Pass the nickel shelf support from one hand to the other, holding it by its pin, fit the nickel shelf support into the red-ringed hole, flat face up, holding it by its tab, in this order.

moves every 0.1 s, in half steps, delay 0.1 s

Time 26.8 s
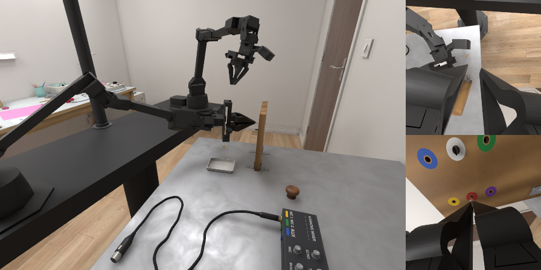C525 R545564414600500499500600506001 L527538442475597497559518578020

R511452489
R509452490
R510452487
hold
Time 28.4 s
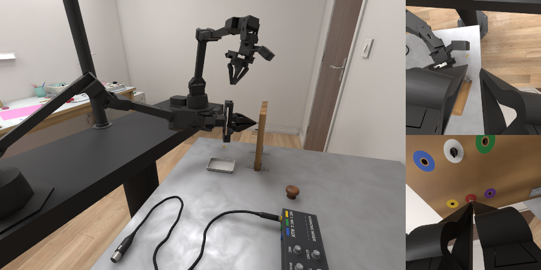C525 R545565413600502500498600506001 L527538442475597497559518578020

R513450470
R520450456505506491500
R525450446
R528450438503508492500
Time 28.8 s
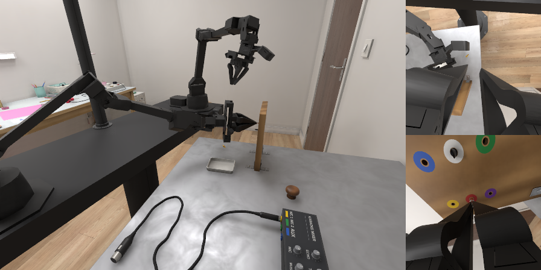C525 R546565413600501501499600507001 L527538442475597497559518578020

R529450435
R530450433
R532448432
R531448430
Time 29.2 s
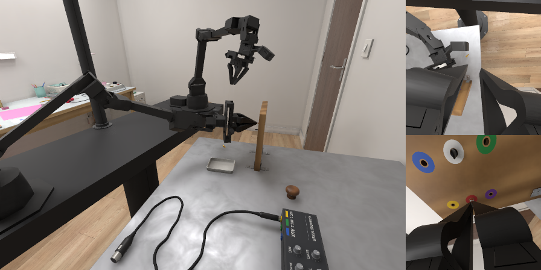C525 R546565413600501502499600506001 L527538442475597497559518578020

R530448428
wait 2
R529448431
R527448432505510491500
R529448431
R530448428
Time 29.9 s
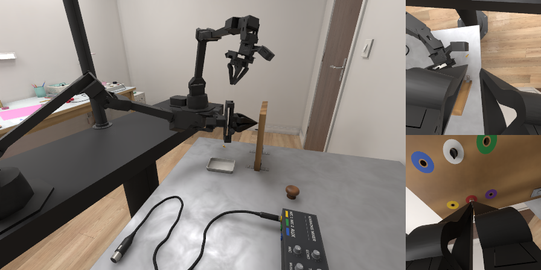C525 R546565413600501502499600507001 L527538442475597497559518578020

R531448426
R533448425502510490500
R534448422
R536448421
